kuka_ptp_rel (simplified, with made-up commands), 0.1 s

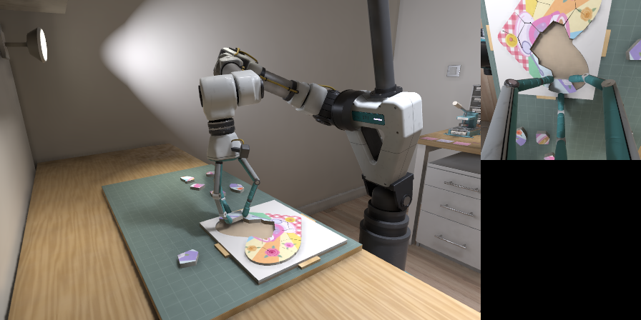R joints 132 20 -107 102 118 -75 96, 596 31 840, -8 7 -99, 93 -35 -10, 37, tips 0 -23 199, 22 13 199, -22 13 199. Torso joints 158. Base. Camera 850 628 1169, -40 -87 -28, -90 43 -3

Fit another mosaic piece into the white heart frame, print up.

GRIP(38.8)
SET_thumb({thumb_x 0.0, thumb_y -5.2, thumb_z 1.1})
SET_index({index_x 7.2, index_y 3.2, index_z 1.6})
SET_middle({middle_x -7.2, middle_y 3.2, middle_z 1.6})
